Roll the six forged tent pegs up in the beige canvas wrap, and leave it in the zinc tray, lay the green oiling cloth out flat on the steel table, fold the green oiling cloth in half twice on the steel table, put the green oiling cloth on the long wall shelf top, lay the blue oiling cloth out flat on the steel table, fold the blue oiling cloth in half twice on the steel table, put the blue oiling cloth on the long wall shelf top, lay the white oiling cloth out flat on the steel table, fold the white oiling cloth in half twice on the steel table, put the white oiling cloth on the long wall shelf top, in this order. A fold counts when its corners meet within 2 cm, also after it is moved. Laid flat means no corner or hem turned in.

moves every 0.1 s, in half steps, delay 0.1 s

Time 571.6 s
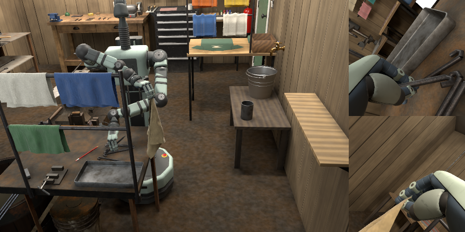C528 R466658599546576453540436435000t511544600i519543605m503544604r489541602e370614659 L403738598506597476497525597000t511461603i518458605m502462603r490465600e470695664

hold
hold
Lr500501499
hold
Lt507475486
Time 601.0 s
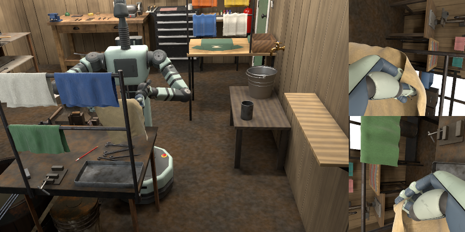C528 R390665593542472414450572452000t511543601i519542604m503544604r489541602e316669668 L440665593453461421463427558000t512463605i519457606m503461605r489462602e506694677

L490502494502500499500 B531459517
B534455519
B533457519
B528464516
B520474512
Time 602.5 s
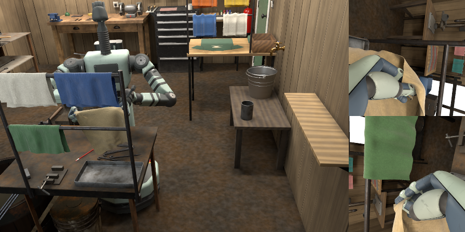C528 R374665569549472418454572448000t511543601i519542604m503544604r489541602e295669638 L425665573460462417458427554000t512463605i519457606m503461605r489462602e484694663

hold
hold
hold
R501498502
hold
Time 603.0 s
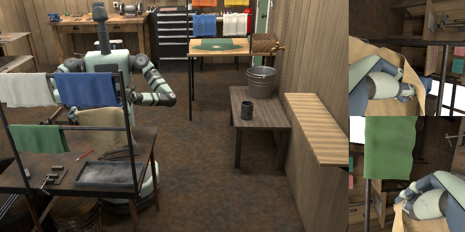C528 R375665569549472418454572448000t511543601i519542604m503544604r489541602e295669638 L425665573460462417458427554000t512463605i519457606m503461605r489462602e484694664

hold
hold
hold
hold
hold
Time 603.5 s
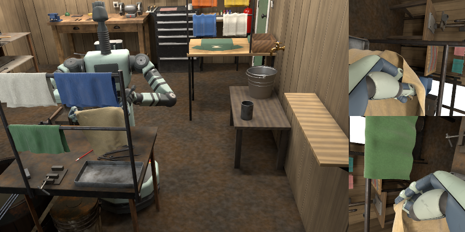C528 R375665569549472418454572448000t511543601i519542604m503544604r489541602e295669638 L425665573460462417458427554000t512463605i519457606m503461605r489462602e484694664

hold
hold
hold
hold
hold
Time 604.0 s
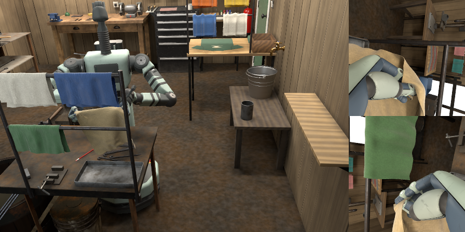C528 R375665569549472418454572448000t511543601i519542604m503544604r489541602e295669638 L425665573460462417458427554000t512463605i519457606m503461605r489462602e484694664

hold
hold
hold
hold
hold
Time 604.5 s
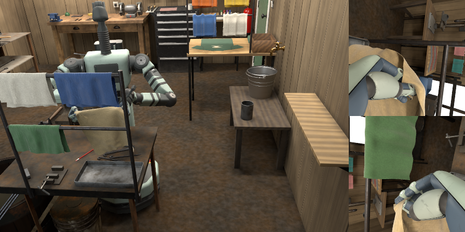C528 R375665569549472418454572448000t511543601i519542604m503544604r489541602e295669638 L425665573460462417458427554000t512463605i519457606m503461605r489462602e484694664

hold
hold
hold
hold
hold
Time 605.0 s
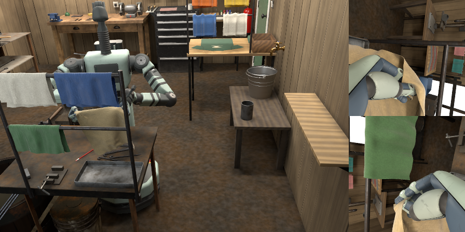C528 R375665569549472418454572448000t511543601i519542604m503544604r489541602e295669638 L425665573460462417458427554000t512463605i519457606m503461605r489462602e484694664

hold
hold
hold
hold
hold
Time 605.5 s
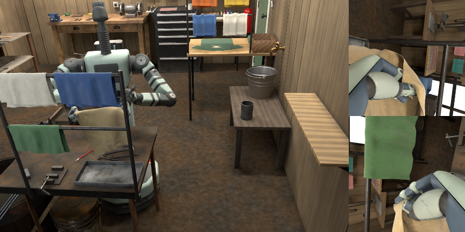C528 R375665569549472418454572448000t511543601i519542604m503544604r489541602e295669638 L425665573460462417458427554000t512463605i519457606m503461605r489462602e484694664

hold
hold
hold
hold
hold
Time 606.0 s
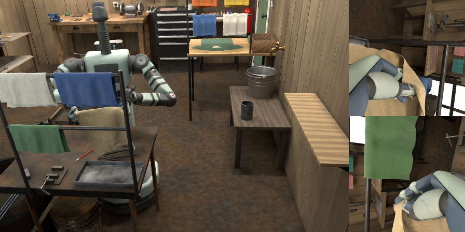C528 R375665569549472418454572448000t511543601i519542604m503544604r489541602e295669638 L425665573460462417458427554000t512463605i519457606m503461605r489462602e484694664

hold
hold
hold
hold
hold
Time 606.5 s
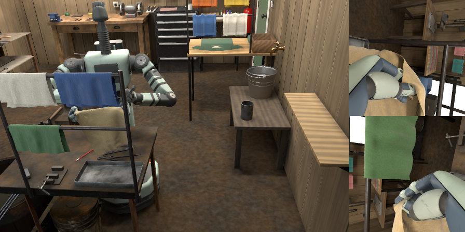C528 R375665569549472418454572448000t511543601i519542604m503544604r489541602e295669638 L425665573460462417458427554000t512463605i519457606m503461605r489462602e484694664

hold
hold
hold
hold
hold
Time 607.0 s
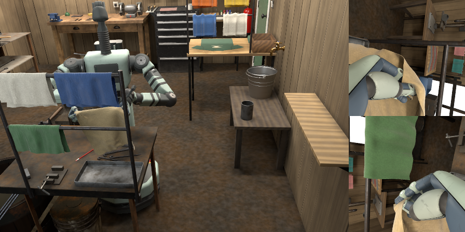C528 R375665569549472418454572448000t511543601i519542604m503544604r489541602e295669638 L425665573460462417458427554000t512463605i519457606m503461605r489462602e484694664

hold
hold
hold
hold
hold
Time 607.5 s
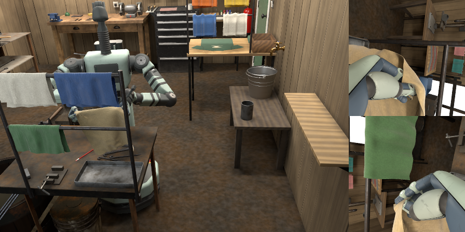C528 R375665569549472418454572448000t511543601i519542604m503544604r489541602e295669638 L425665573460462417458427554000t512463605i519457606m503461605r489462602e484694664

hold
hold
hold
hold
hold
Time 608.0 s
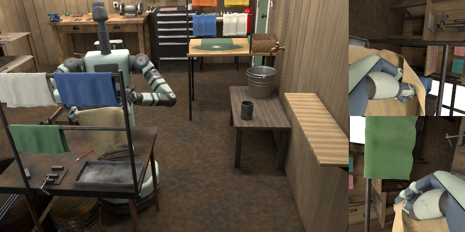C528 R375665569549472418454572448000t511543601i519542604m503544604r489541602e295669638 L425665573460462417458427554000t512463605i519457606m503461605r489462602e484694664

hold
hold
R500498500 L502500499
R501498497 L503500494e508492498
R502500492500498500500 L507502487502502499500e513482495
R504500486501496502500 L511504478503504501500e516478496
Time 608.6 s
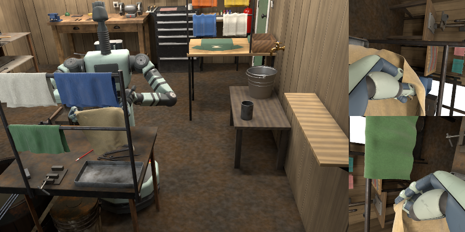C528 R375665568549472418454572448000t511543601i519542604m503544604r489541602e296670638 L425665572459462417458427554000t512463605i519457606m503461605r489462602e484693663

R505498481501496502500 L514506472503504501500e514476492
R506498478501496502500 L515508469504504500500e512474489
R506498478501494502500 L515508466504504500500e511474487
R505500476 L516508463504504500500e508472486
R502498476503496501500 L514508464504504500500e506470483
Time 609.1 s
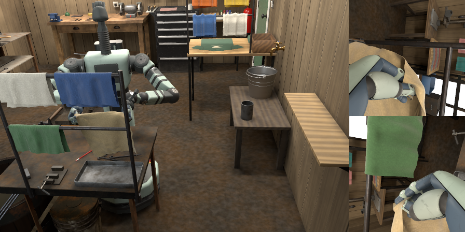C528 R377665561554474420455572447000t511543601i519542604m503544604r489541602e298671637 L429668562456465417461425553000t512463605i519457606m503461605r489462602e489685660

R502498476503496501500 L513506465504504500500e506470483
R500500475501494502500 L512506464504504500500e501472481
R499498473501496502500 L512506464504504500500e495480482
R499498473501498502500 L510506465504502500500
R500498472503498501500 L507506464504502500500
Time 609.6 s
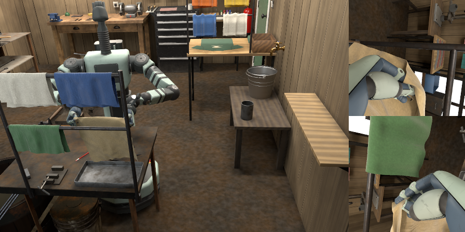C528 R378665554557476421456572446000t511543601i519542604m503544604r489541602e300672636 L431669552453468418462423552000t512463605i519457606m503461605r489462602e489680657

R500498472 L505506465504502500500
R498500471504500500500 L507506464506500499500
R498502471504500500500e518504492 L504506463506498499500
R498502471504500500500 L504504463506498499500
R497504470 L504506463507500501500
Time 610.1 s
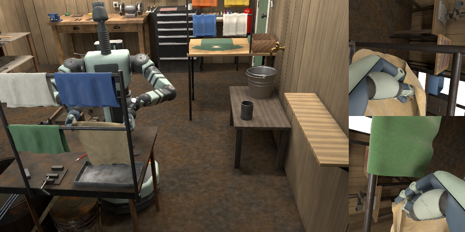C528 R379666545558479421456574449000t511543601i519542604m503544604r489541602e305671633 L431672541452473417462421548000t512463605i519457606m503461605r489462602e483677650

R498502469504500500500 L504504463507500501500
R496502472 L504506466
R496502477 L502504471503498498500
R496500484502500499500 L501502481503498498500
R495498491 L501500490
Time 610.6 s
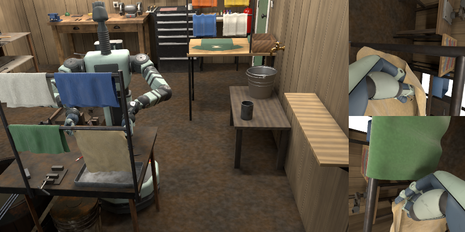C528 R379668538558481421456575450000t511543601i519543605m503544604r489541602e308670631 L431673533452477416462419544000t512463605i519457606m503461605r489462602e478675645

R496498498
hold
hold
hold
L503498501
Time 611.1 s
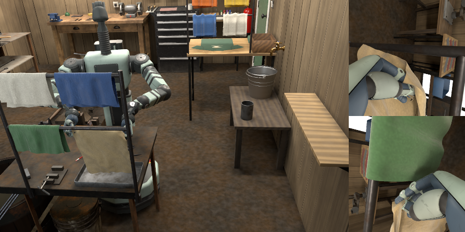C528 R379668537558482421457576451000t511543601i519543605m503544604r489541602e309670631 L431673532452477416462419544000t512463605i519457606m503461605r489462602e477674644

hold
hold
hold
hold
hold
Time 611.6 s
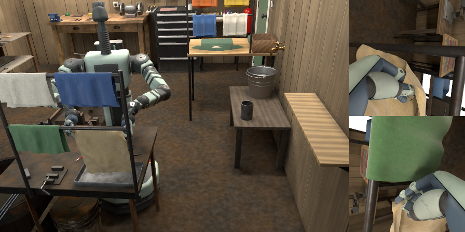C528 R379668537558482421457576451000t511543601i519543605m503544604r489541602e309670631 L431673532452477416462419544000t512463605i519457606m503461605r489462602e477674644

hold
hold
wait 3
R495496503 L501500502
R494496501 L500502500502500499500
R495496498500500500500 L496504498503500501500
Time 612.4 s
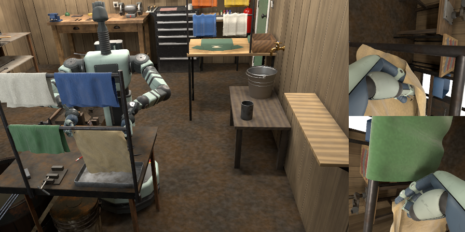C528 R379668537558482421457576451000t511543601i519543605m503544604r489541602e309670631 L431673532451477416462419544000t512463605i519457606m503461605r489462602e477674644

R494498497503500501500 L494504497503498501500
R493500495 L488508495503498498500
R491502496503500501500 L485510494503500498500
R493504495 L485512494504500500500
R495506496502500499500 L485512494504500500500
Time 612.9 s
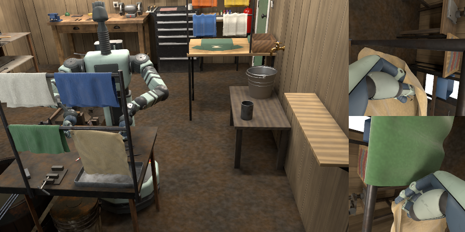C528 R378669535558484420456576453000t511543601i519543605m503544604r489541602e309670630 L428676530452480415461417541000t512463605i519457606m503461605r489462602e474673642

R496508498504500500500 L488514495504500500500
R496510498 L492516498504500500500
R499510498504500500500 L496518500504500500500
R500510500504500500500 L498518501506500499500
R500512500505500502500 L498520501506500499500
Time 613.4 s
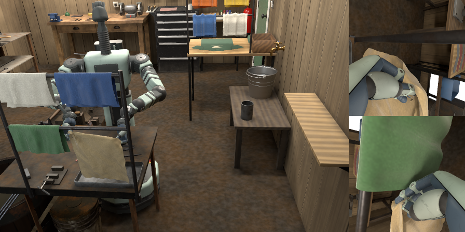C528 R377672534558487420456578456000t511543601i519543605m503544604r489541602e310670630 L426681528452485414461415536000t512463605i519457606m503461605r489462602e470673641

R497516499507500501500 L498520501506500499500
R497518499507500501500 L499524503507500501500
R500520500507500501500 L499522503507500501500
R501524502 L501524502507500501500
R500526500504500500500 L501526502506500499500
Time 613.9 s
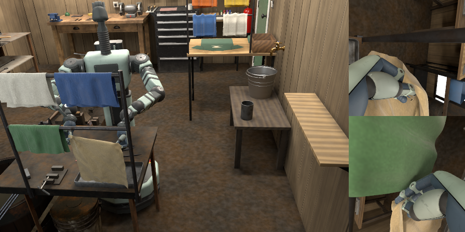C528 R377677533558492419456580460000t511543601i519543605m503544604r489541602e312670630 L426687528452490413461414532000t512463605i519457606m503461605r489462602e468674640

R498528501507500501500 L499530503508500498500
R498530501507500501500 L499530503508500498500e482508496
R498532501507500501500e511518503 L499530503507500501500
R501532502507500501500e513516502 L501532502507500501500
R501530502 L501528502506500499500
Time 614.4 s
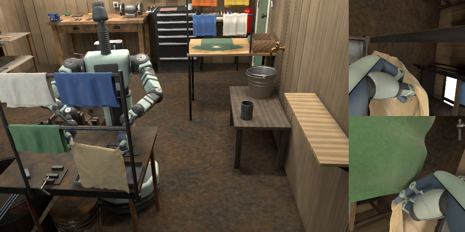C528 R377687533558497418455583466000t511543601i519543605m503544604r489541602e313674630 L425697527451497413460412525000t512463605i519457606m503461605r489462602e465676640

R499524503504500500500 L500524504504500500500
R498518504 L500518504503500501500
R499510503 L499510503502500499500
L499502503502500499500
hold
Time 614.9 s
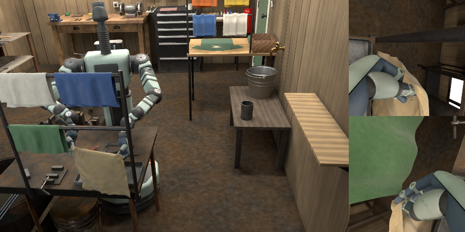C528 R377691532558499418455583467000t511543601i519543605m503544604r489541602e314675631 L425701527451500413459411523000t512463605i519457606m503461605r489462602e464676640

L502498503
hold
hold
hold
hold
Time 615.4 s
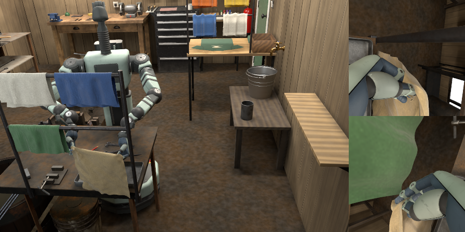C528 R377691532558499418455583467000t511543601i519543605m503544604r489541602e314675631 L426701527451500413460411522000t512463605i519457606m503461605r489462602e464676640

hold
hold
hold
hold
R500498509502500499500 L501498506
R502498515503500501500 L502498512502500499500
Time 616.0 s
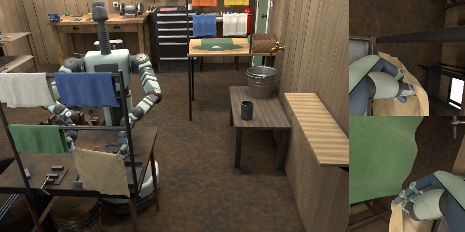C528 R377691533558499418455584468000t511543601i519543605m503544604r489541602e314675631 L426701528451500413459411522000t512463605i519457606m503461605r489462602e464677640

R502500524504500500500 L504498523504500500500
R504500532505500502500 L504496532504500500500
R507502540507500501500 L508496539506500499500
R508502546509500500500 L508498542509500500500
R506504547509500500500 L509498543509500500500e527496510
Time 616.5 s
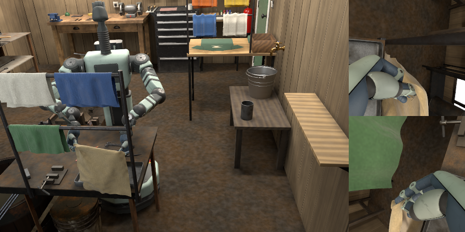C528 R378692541558504418455585473000t511543601i519543605m503544604r489541602e312677632 L427702535451505413459411518000t512463605i519457606m503462605r489462602e471678643

R505508545508500502500 L508498542509500500500e526492509
R505508545508500502500e497498499 L508498542509500500500
R507508544509500500500e499494498 L507500540509500500500e520492507
R506508543509500500500e501492497 L508502539511500499500e520486507
R507512544512500500500e502492496 L508502539511500499500e517488506
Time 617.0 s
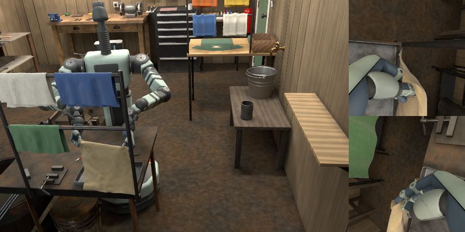C528 R380695553558511419455587479000t511543601i519543605m503544604r489541602e311677633 L429702546452513413458410510000t512463605i519457606m503462605r489462602e478676646

R504514544512500500500e505496497 L507506540511500499500
R504518544510500501500 L507512540511500499500
R505522541510500501500e503500498 L506514538511500499500
R505522541512500500500e502492495 L507516537509500500500
R504522539512500500500e502486495 L506518538509500500500e514498508
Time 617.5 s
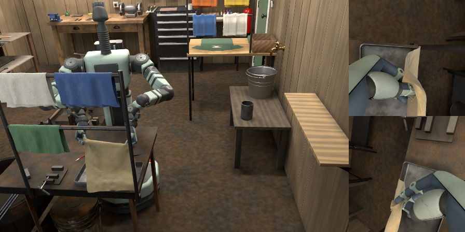C528 R381700563557518420454588487000t511543601i519543605m503544604r489541602e311677632 L431705555452521415457410502000t512463605i519457606m503462605r489462602e481676648

R504526539510500501500e500486496 L506522538511500499500e515490506
R504526539510500501500e499486494 L506522535511500499500e512492505
R502528540512498500500e500486496 L506522535511500499500
R503528537512500500500e502486495 L505522534511500499500
R502528536510500501500e500486496 L504522532511500499500
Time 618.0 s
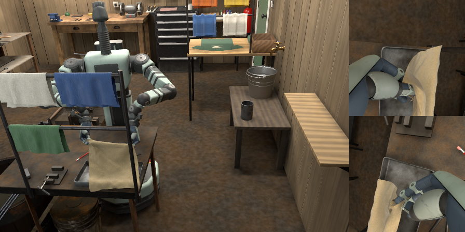C528 R383708573558526423454589495000t511543601i519543605m503544604r489541602e311674631 L433712564452529417456410494000t512463605i519457606m503462604r489462602e485676651

R502528536510500501500e500488496 L504522532509500500500
R503528533510500501500e502488495 L506524531509500500500
R503530533510500501500e502488495 L506524531509500500500
R503530533509500500500e502488496 L505526529509500500500
R503532533509500500500e502490496 L505526529509500500500
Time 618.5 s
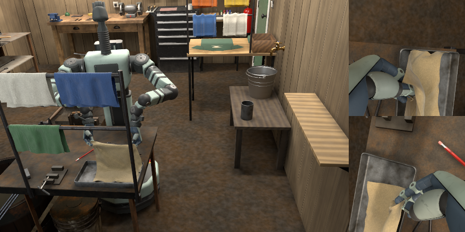C528 R384716581557533425453588503000t511543601i519543605m503544604r489541602e311670630 L434719572452536420456411487000t512463605i519457606m503462604r489462602e487677653

R502532531507500501500e504490495 L506528527509500500500e505498504
R502530529507498501500e504488495 L507524524508500498500e505490502
R502526524507498501500e504488495 L505520520506500499500e503492501
R501518518507500501500 L502514515504500500500
R500510512 L500510509
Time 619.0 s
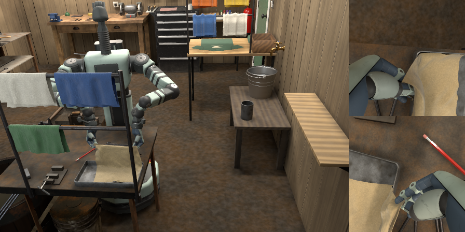C528 R385725588557539428452587510000t511543601i519543605m503544604r489541602e313667628 L435726579452542423455413480000t512463605i519457606m503462604r489462602e489677655

L500504504502500499500
hold
hold
hold
R497494499497500499500 L500494500498498501500
R497488495 L498490497497498502500
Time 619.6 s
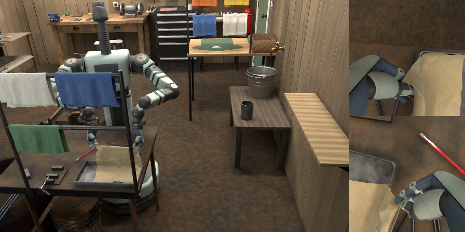C528 R385726589557540428452587510000t511543601i519543605m503544604r489541602e313667628 L435727579452543423454413479000t512463605i519457606m503462604r489462602e489677655

R496478489493500499500 L497484490494500501500
R495468482490500499500 L496476484491500500500
R493460479487500498500 L494470481487500501500
R492454474486500499500 L493466479485500502500
R494454473486500499500 L493464479485500502500
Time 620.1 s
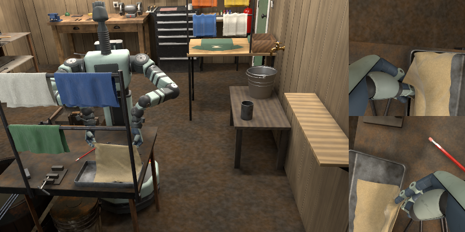C528 R384718584557533425453588503000t511543601i519543605m503544604r489541602e311663628 L434721575452536420456411487000t512463605i519457606m503462604r489462602e489676654

R494454473485500497500 L493464476485500502500
R493454472485500497500 L493464476485500502500
R493452472484500500500 L492464477485500502500
R493452472484500500500 L493464476485500502500e496502498
R494454473486500499500 L492464474485500502500
